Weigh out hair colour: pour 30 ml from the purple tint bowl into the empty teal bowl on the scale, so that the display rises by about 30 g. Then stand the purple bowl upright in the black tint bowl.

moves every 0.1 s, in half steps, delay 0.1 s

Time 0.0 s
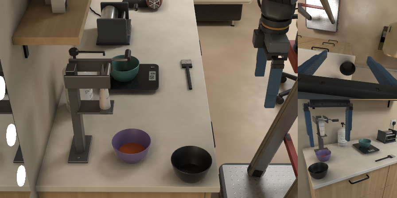C536 R573675493500600499498499400128e629587582

hold
R493506502500502500500
R481514507499504502489
R458528512499510504500
R436542520500518506470
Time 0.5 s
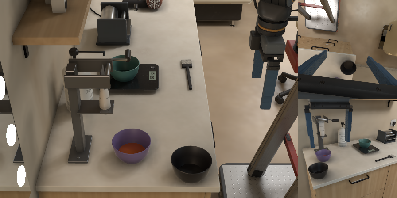C536 R570677494499600499495499400128e629587581

R420552524501526508500
R412552528500530513476
R412548528498532514500
R413546529498534514482
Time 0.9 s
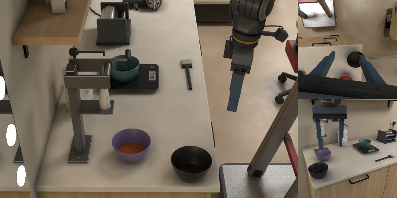C536 R550690500491600500473498404078e621589578

R417542527500536513500
R418542526500536513487
R418542526498534514500
R417542527500534516497
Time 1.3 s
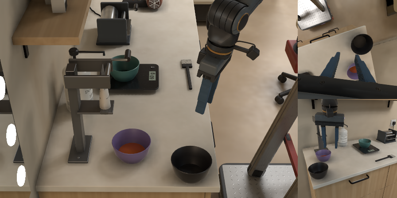C536 R534698505484599503451495413047e616592576

R414544527500534516500
R412548528498534514500
R412552528500532513500
R413556526500528513500
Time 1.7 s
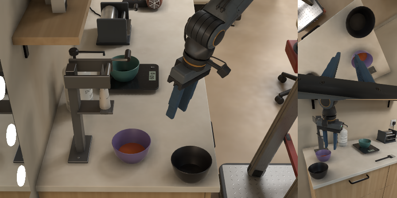C536 R515708512476597507431489428044e607597572

R420560521499522510500
R431562517499512507500
R451556511499506504500
R475538505
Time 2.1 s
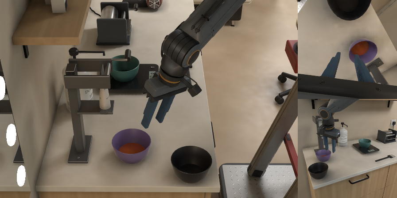C536 R499722516473596511423485438044e594605567

R490522499
hold
hold
hold
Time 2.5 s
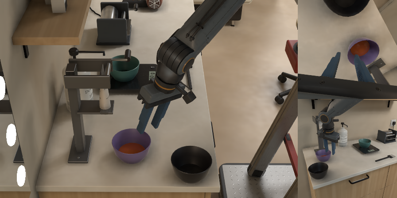C536 R497726517472595511423484439044e591608566

hold
R494510500
R490522499
R488530498
R493530496
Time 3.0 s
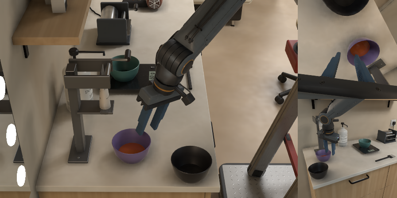C536 R496729516472595511423484439044e590609565

R494526498
R498514499
R500506500
hold
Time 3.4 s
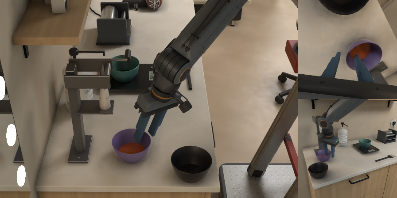C536 R494734516472595511423484439044e588612564

hold
R500500500500500500460
R500500500500500500460
R500500500500500500460
hold
R500500500500500500462
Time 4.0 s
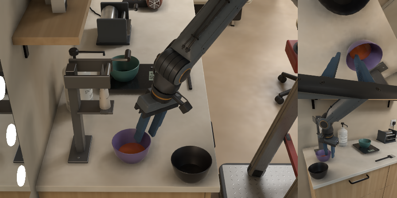C536 R494734516472595511423484439038e588612563

hold
hold
hold
R500496500
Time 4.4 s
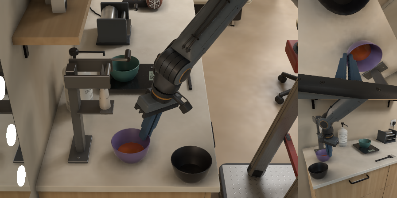C536 R494734516471595511423484439005e588612563

R500488500
R500474500
R500460500
R500456500
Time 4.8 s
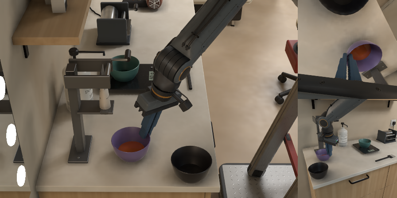C536 R494731516472595511423484439005e588611564

R500466500
R500480500
hold
hold
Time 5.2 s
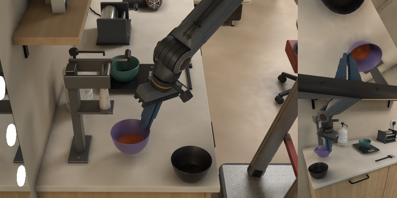C536 R495724516472595511423484439005e590609565

hold
R505492509
R510486522500502500500
R518476541500506500500
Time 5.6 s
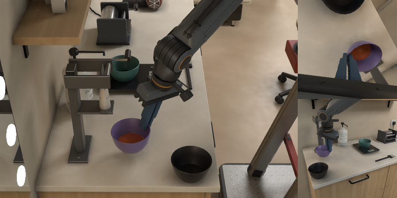C536 R495724517472595511423484439005e591608566

R524472559500514500500
R529466571500524500500
R528470576500532500500
R525476570494534500500
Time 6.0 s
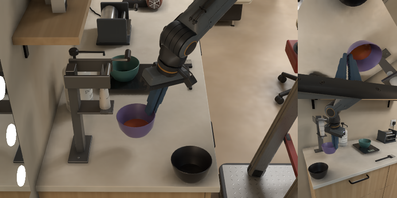C536 R500718528473595513417484447005e596601573

R518482562492534501500
R512486554487532500500
R510488550484530497500
R507488550481530497500
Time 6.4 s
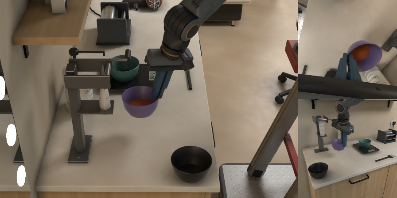C536 R504714542476596513406481471005e602596581

R502490551481528497500
R497490553477526496500
R495488556474522497500
R493488562473518495500
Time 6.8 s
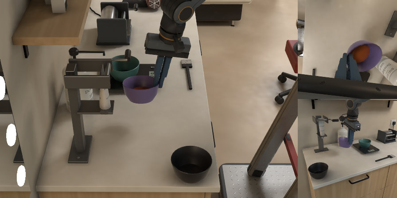C536 R504711553481598503402481495005e604592589

R486488569470516496500
R478492579469510497500
R472492583469504500500
R462494586473502501500
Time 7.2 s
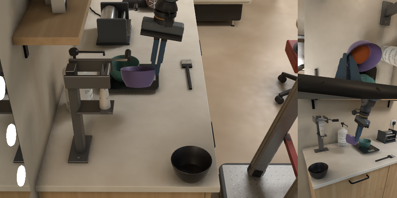C536 R501709569483597482402485510005e606590600

R456494583476500501500
R455496572483500501500
R458498556490500502500
R469500537
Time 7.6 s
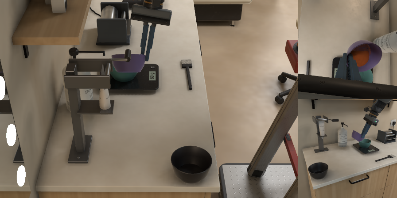C536 R492708587483592465402486513005e599593609

R479500522
R491498508
hold
hold
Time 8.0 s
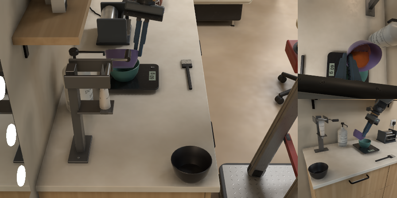C536 R488708592482591464402486513005e595595611

R500500500498500499500
hold
hold
hold
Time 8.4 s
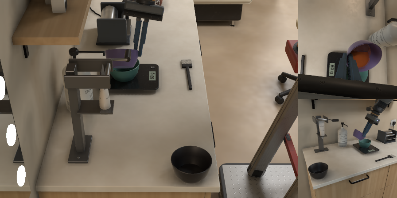C536 R488708592483591463402487513005e595595612

hold
hold
hold
hold
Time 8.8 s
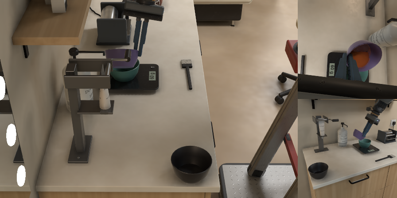C536 R488708592483591463402487513005e595595612

hold
R500500500499500502500
R499500502493500502500
R500498503489500501500
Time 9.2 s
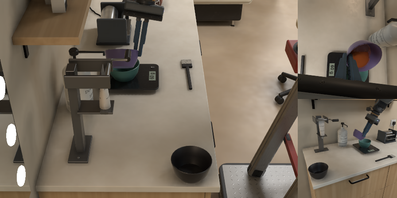C536 R488708592482591462402486513005e595596612

R499500504483502501500
R499502504477502502500
R499502507475502502500
R499502507475502502500
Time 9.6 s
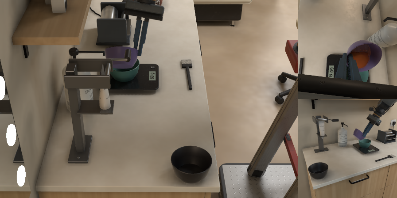C536 R487708593481586452402487516005e593596615

R499500507475500502500
R499500507476500501500
R501498508476500501500
R501494508477500502500
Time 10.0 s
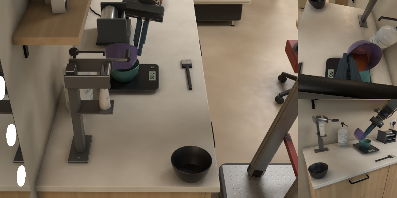C536 R487708595480574436402490519005e589600621

R499496507483500501500
R500496503490500499500
hold
hold
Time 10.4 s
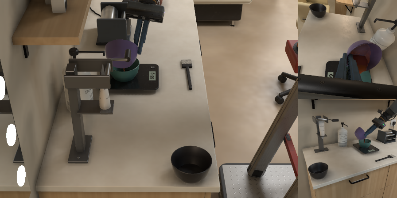C536 R487708596480567428402491520005e587602624

R500500500
hold
hold
hold
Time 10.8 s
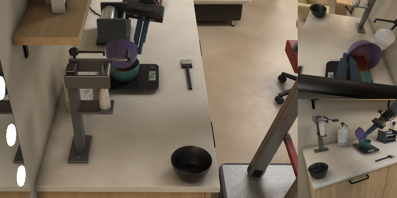C536 R487708596480566428402492520005e587602624

hold
hold
hold
hold
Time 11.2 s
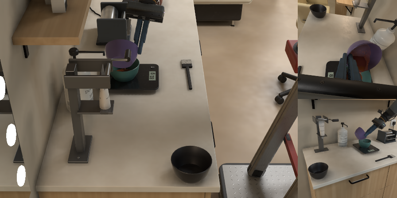C536 R487708596480566428402492520005e587602624

hold
hold
hold
hold
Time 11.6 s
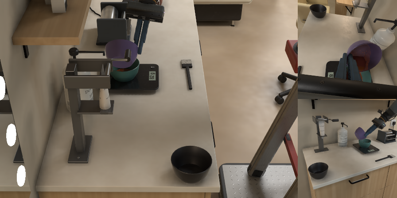C536 R487708596480566428402492520005e587602624

hold
hold
hold
hold
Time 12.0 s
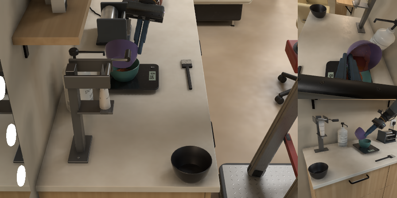C536 R487708596480566428402492520005e587602624

hold
hold
R500498500499500502500
R500498503494500500500
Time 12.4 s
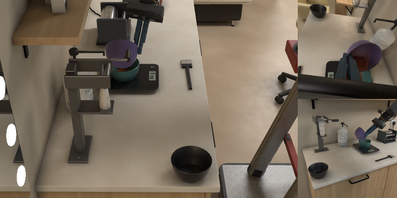C536 R487708596480566428402492520005e587602624

R500498503493500499500
R500498503493500499500
R500496503494500500500
R500498503496500502500
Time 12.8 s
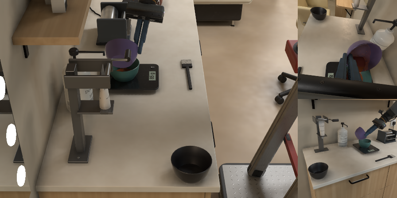C536 R487707597480563425402493520005e586603625

hold
hold
hold
hold
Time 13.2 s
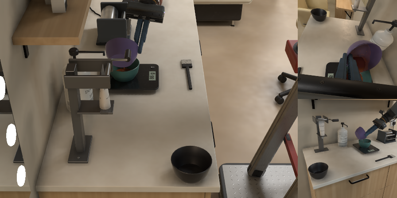C536 R488707597479562424402492520005e586603626

hold
hold
hold
hold
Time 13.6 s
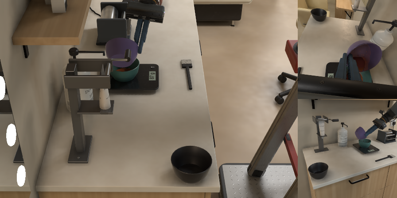C536 R488707597479562424402492520005e586603626

hold
hold
hold
hold
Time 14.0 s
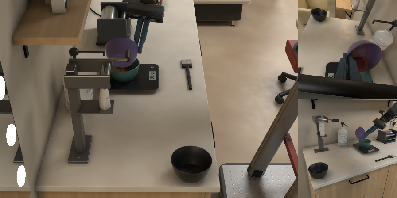C536 R488707597479562424402492520005e586603626

hold
hold
hold
hold
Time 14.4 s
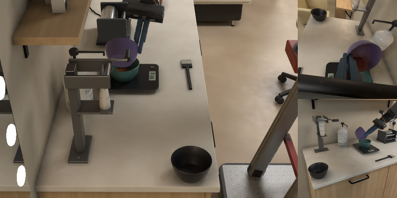C536 R488707597479562424402492520005e586603626

hold
hold
hold
hold
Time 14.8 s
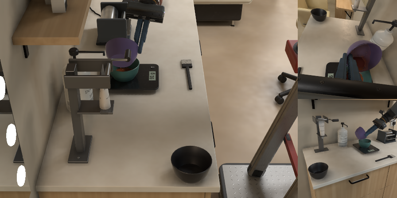C536 R488707597479562424402492520005e586603626

R500500500503500500500
R500502497510500501500
R499504492518500500500
R500506487527500499500
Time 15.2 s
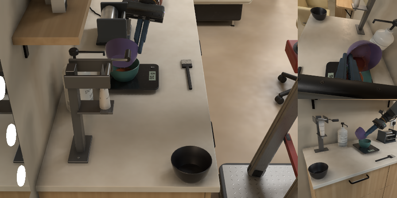C536 R487708597479564426402492520005e587602625

R502506486535500498500
R503500484537500500500
R505498478537500500500
R511498468537500500500
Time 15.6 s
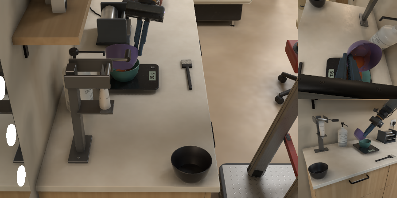C536 R488709594480580443402489518005e592598618

R520500454537500500500
R529502441537500500500
R535504427537500500500
R540502421536500501500
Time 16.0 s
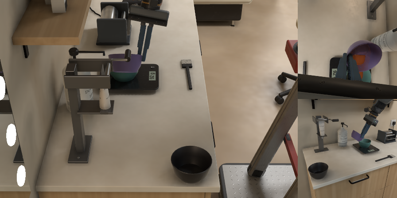C536 R492709584481593468402485514005e599593607

R543504418534498500500
R545504418534498500500
R546506421535496498500
R545504425531490500500
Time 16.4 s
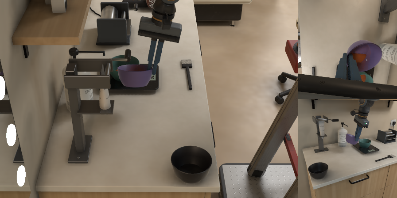C536 R501710566481598493402482509005e605591596

R541504433528482500500
R541504438526476501500
R539504438522472502500
R536504441516470503500
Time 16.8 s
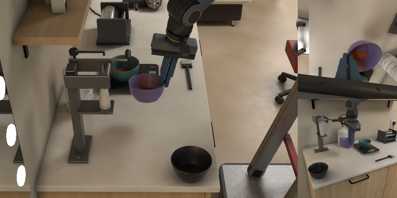C536 R510711550480597514402481492005e607592586

R536504444513468503500
R533506445509466502500
R535504443504464501500
R533506442502464501500
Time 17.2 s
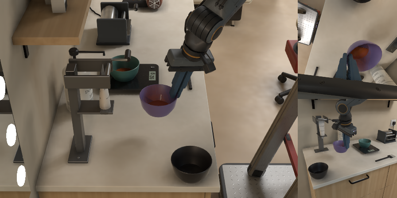C536 R518712537474595518408481467005e610592580

R533506439500464500500
R534508432498464499500
R537508424498466499500
R542512415500470500500
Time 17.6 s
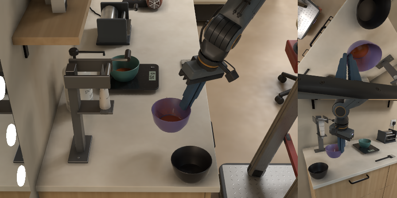C536 R526713523469594511420481442005e614592578

R543514411500476500500
R540512421498486499500
R533510436498494499500
R522506456
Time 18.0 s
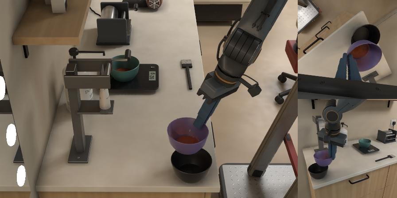C536 R535716505468594506432481429005e616594571

R513506475
R506502490
hold
hold
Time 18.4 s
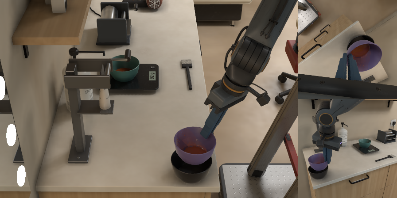C536 R538718498468595506432481429005e616595567

hold
R500500500
hold
hold
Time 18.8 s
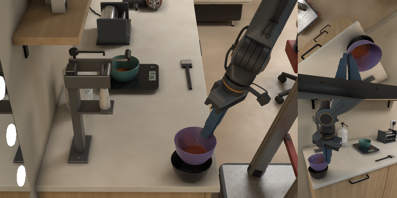C536 R538717498468595506432481429005e616595567

hold
hold
hold
hold
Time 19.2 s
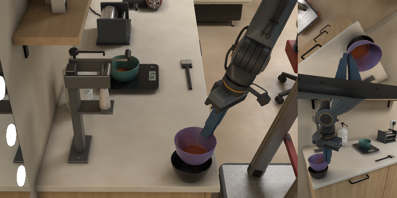C536 R538718498468595506432481429005e616595567

hold
hold
hold
hold
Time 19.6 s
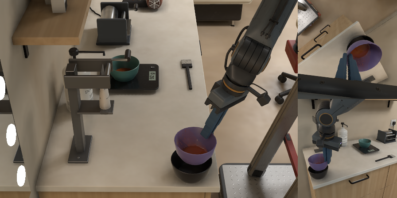C536 R538718498468595506432481429005e616595567

hold
R495506496
R492514494
R491526492498500499500
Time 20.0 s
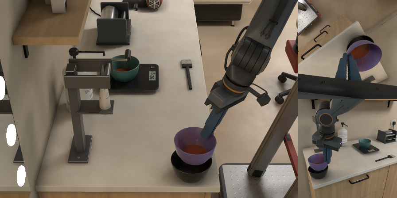C536 R538718498468595506432481429005e615595567

R492534494
R495534496
R500526497
R500518500
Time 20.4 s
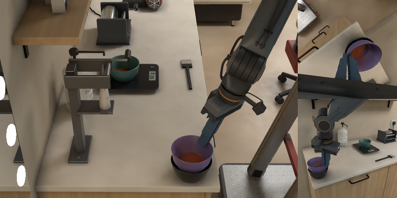C536 R536725497469595505432481429005e612598563

R500510500
R500504500
hold
hold
